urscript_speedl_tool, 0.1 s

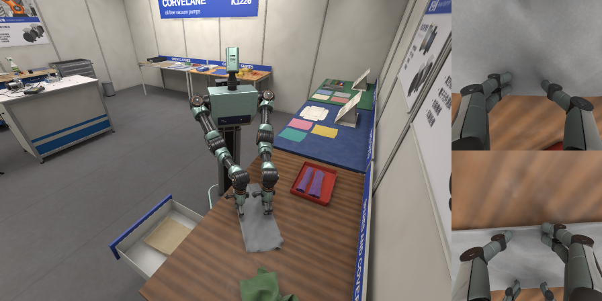R 63 888 751, 0 100 0, -12 0 99, 47, tips 0 -32 146, 12 31 146, -12 31 147. L 207 888 769, 0 100 1, -13 -1 99, 47, tips 0 32 146, 12 -31 147, -12 -32 147. Base. Camera 1716, -1 55 84, 100 2 0

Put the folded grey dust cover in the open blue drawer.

speedl(in_tool([-0.002, -0.010, 0.020, 0.00, 0.00, 0.00]), a=5) # right
rq_move(160) # right
set_thumb([0.000, 0.000, 0.000]) # right
set_index([0.000, 0.000, 0.000]) # right
set_middle([0.000, 0.000, 0.000]) # right
speedl(in_tool([-0.004, 0.004, 0.021, 0.00, 0.00, 0.00]), a=5) # left
rq_move(160) # left
set_thumb([0.000, 0.000, 0.000]) # left
set_index([0.000, 0.000, 0.000]) # left
set_middle([0.000, 0.000, 0.000]) # left
set_base([0.000, 0.000, 0.00])
